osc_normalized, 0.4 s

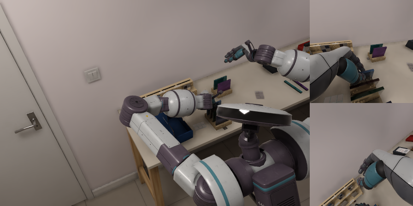R 714 -307 403, 55 59 -59, 70 -71 -7, 15, tips 21 40 153, 30 76 154, 6 76 154. L 705 -215 108, 1 -53 -85, -100 0 -2, 2, tips 21 -45 153, 30 -67 155, 5 -68 154. Base. Camera -408 534 1361, 70 -23 -67, -41 -91 -11

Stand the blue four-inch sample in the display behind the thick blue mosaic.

[0.000, 0.000, 0.000, 0.000, 0.000, 0.000, 0.73, 0.000, 0.000, 0.000, 0.000, 0.000, 0.000, 0.000, 0.000, 0.000, 0.001, 0.000, 0.075, 0.000, 0.000, 0.000, 1.00, 0.000, 0.000, 0.000, 0.000, 0.000, 0.000, 0.000, 0.000, 0.000, 0.000, 0.000, 0.000]
